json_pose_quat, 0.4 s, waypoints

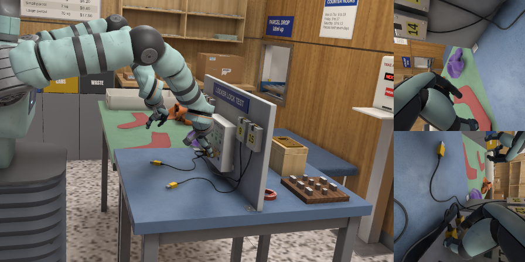R 625 -16 943, 57 0 -82, -8 100 -5, 4, tips 19 27 104, 13 50 105, 5 38 53. L 480 221 970, -27 46 -85, -86 -51 0, 28, tips 13 -12 104, 13 -67 106, 5 -36 63. Base. Camera 209 -1124 1338, 30 92 -27, 95 -29 8
{"right": {"position": [0.625, -0.016, 0.943], "rotation": [0.298, -0.047, 0.953, -0.013], "gripper": 0.004, "thumb": [0.019, 0.027, 0.104], "index": [0.013, 0.050, 0.105], "middle": [0.005, 0.038, 0.053]}, "left": {"position": [0.480, 0.221, 0.970], "rotation": [0.135, -0.835, 0.477, 0.241], "gripper": 0.028, "thumb": [0.013, -0.012, 0.104], "index": [0.013, -0.067, 0.106], "middle": [0.005, -0.036, 0.063]}, "base": [0.000, 0.000, 0.000]}

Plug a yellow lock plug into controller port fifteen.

{"right": {"position": [0.602, -0.023, 0.972], "rotation": [0.296, -0.003, 0.955, -0.028], "gripper": 0.009, "thumb": [0.019, 0.024, 0.104], "index": [0.013, 0.054, 0.106]}, "left": {"position": [0.480, 0.198, 0.960], "rotation": [0.125, -0.851, 0.445, 0.247], "gripper": 0.027}}
